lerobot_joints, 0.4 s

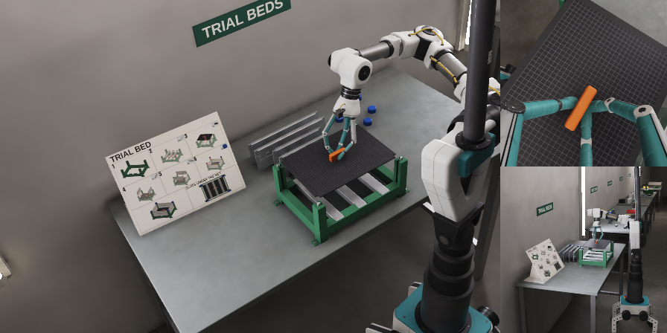R joints 101 27 -79 110 -77 80 -87, 395 104 196, -2 36 -93, 99 -14 -7, 8, tips 0 -15 199, 5 7 197, -4 7 196. Torso joints 306. Base. Camera -549 1071 1368, 63 -42 -66, -65 -75 -14
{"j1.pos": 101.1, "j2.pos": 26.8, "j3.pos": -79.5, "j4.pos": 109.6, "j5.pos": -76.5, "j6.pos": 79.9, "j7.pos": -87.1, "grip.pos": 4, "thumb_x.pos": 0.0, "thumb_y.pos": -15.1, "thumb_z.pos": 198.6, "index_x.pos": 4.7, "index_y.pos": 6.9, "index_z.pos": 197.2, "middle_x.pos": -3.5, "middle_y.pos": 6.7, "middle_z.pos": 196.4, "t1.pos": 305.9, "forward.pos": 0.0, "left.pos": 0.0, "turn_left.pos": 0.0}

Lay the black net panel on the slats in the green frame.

{"j1.pos": 99.2, "j2.pos": 27.7, "j3.pos": -80.8, "j4.pos": 109.4, "j5.pos": -76.2, "j6.pos": 78.6, "j7.pos": -89.7, "grip.pos": 0, "thumb_x.pos": 0.0, "thumb_y.pos": 0.8, "thumb_z.pos": 193.6, "index_x.pos": -8.1, "index_y.pos": -5.3, "index_z.pos": 190.3, "middle_x.pos": 7.7, "middle_y.pos": -4.6, "middle_z.pos": 190.9, "t1.pos": 307.3, "forward.pos": 0.1, "left.pos": 0.1, "turn_left.pos": 0.0}
